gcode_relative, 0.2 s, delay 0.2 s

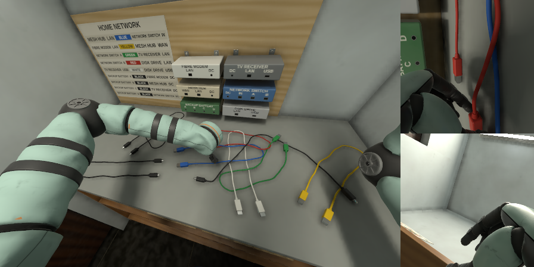R 506 -84 603, 74 63 21, -44 22 87, 16, tips 12 19 105, 13 59 105, 6 36 62. L 589 200 12, 7 67 -74, -99 11 0, 16, tips 12 -19 105, 13 -59 105, 6 -36 63. Base. Head 17 27. Camera 247 26 414, 66 26 -70, 27 -96 -9

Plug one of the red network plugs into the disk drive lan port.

T1 G91 G1 X0.0 Y0.0 Z0.0 A0.0 B0.0 C0.0 S16.3
T2 G91 G1 X0.0 Y0.0 Z0.0 A0.0 B0.0 C0.0 S6.6
T2 M100 (thumb) 0.0 -1.7 0.0
T2 M100 (index) 0.0 2.4 0.0
